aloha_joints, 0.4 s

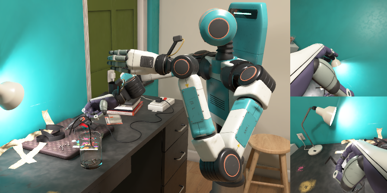R joints 81 37 -82 118 19 -87 147, 613 -49 205, 60 50 -62, 64 -77 0, 0, tips 17 41 103, 20 51 101, 7 33 70, -8 29 64, -17 31 57. L joints 49 28 -4 132 60 -68 83, 494 78 461, 18 -97 -15, -97 -14 -22, 93, tips 15 10 122, 21 -103 119, 4 -105 123, -13 -106 119, -28 -101 98. Torso joints 320. Camera 792 1133 644, -31 -91 -28, -95 33 0
[0.854, 0.489, -0.062, 2.302, 1.044, -1.189, 1.457, 1.00, 0.015, 0.010, 0.122, 0.021, -0.103, 0.119, 0.004, -0.105, 0.123, -0.013, -0.106, 0.119, -0.028, -0.101, 0.098, 1.412, 0.640, -1.426, 2.056, 0.326, -1.519, 2.569, 0.00, 0.017, 0.041, 0.103, 0.020, 0.051, 0.101, 0.007, 0.033, 0.070, -0.008, 0.029, 0.064, -0.017, 0.031, 0.057, 0.320]

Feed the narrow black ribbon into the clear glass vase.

[0.854, 0.489, -0.062, 2.302, 1.044, -1.189, 1.457, 1.00, 0.015, 0.010, 0.122, 0.021, -0.103, 0.119, 0.004, -0.105, 0.123, -0.013, -0.106, 0.119, -0.028, -0.101, 0.098, 1.466, 0.697, -1.410, 2.159, 0.536, -1.679, 2.443, 0.00, 0.018, 0.049, 0.098, 0.022, 0.043, 0.096, 0.007, 0.033, 0.070, -0.009, 0.029, 0.063, -0.016, 0.031, 0.057, 0.320]
